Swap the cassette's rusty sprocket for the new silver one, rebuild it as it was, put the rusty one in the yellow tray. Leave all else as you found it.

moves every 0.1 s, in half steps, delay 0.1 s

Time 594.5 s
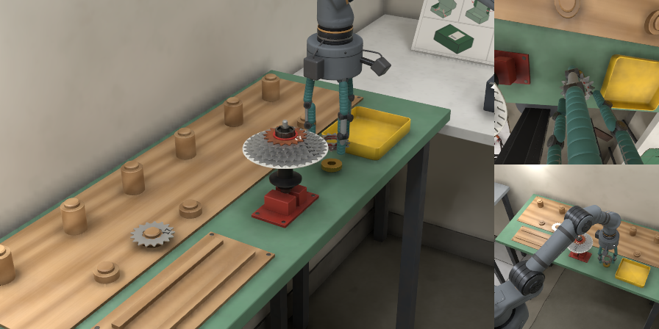C528 R538678602500600500470500595064e564567563

R500530500
R500526500
R500520500
R500514500
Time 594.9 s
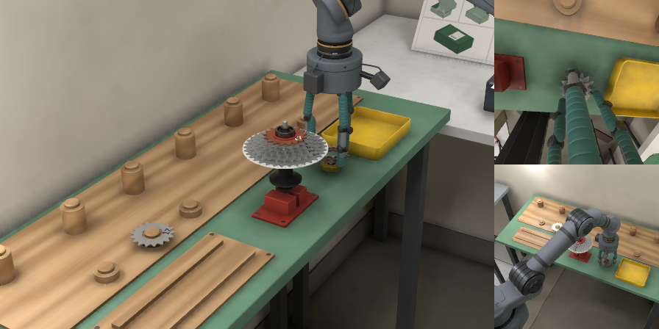C528 R538684602500600500470500595064e563572564

hold
hold
R500500500
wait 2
R500502500
R500506500
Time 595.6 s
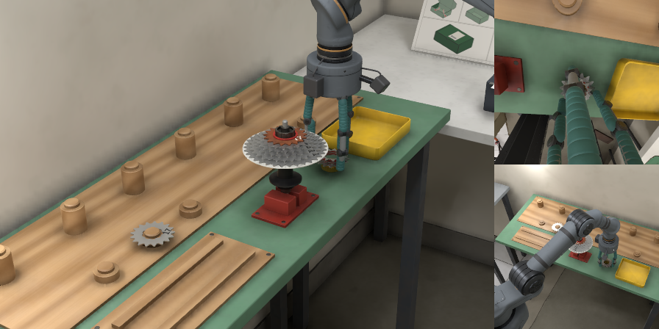C528 R538685602500600500470500595064e563573565

R500506500
R500506500
R500504500
R500504500
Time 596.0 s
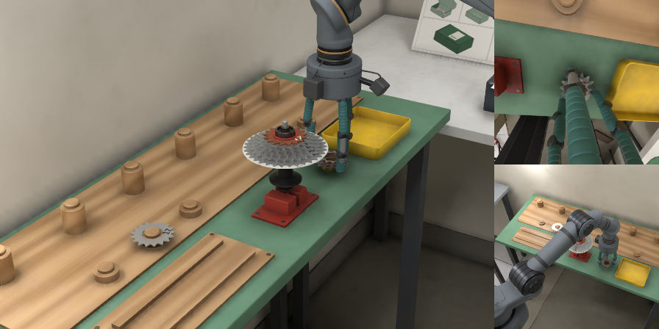C528 R538687602500600500470500595064e563574565

hold
R500502500
R500502500
R500504500
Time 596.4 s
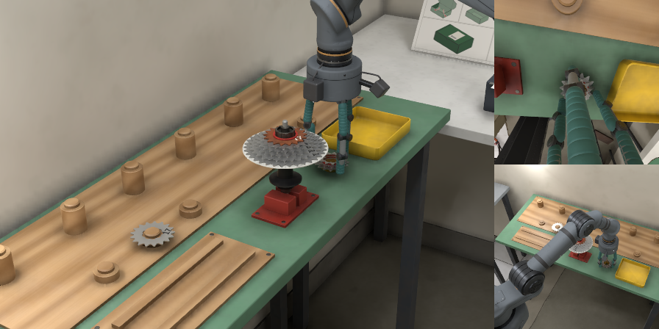C528 R538687602500600500470500595064e563575565

hold
R500500500
hold
hold
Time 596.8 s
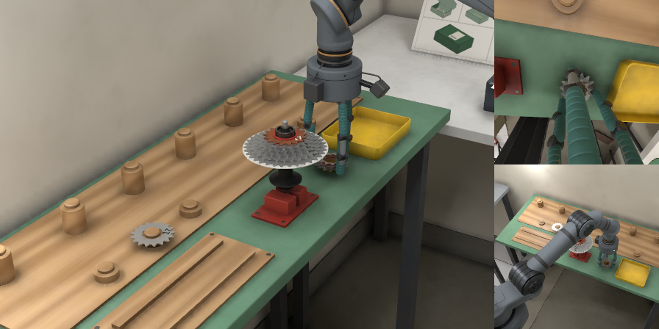C528 R538687602500600500470500595064e563575565

hold
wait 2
R500500500500500500510
hold
hold
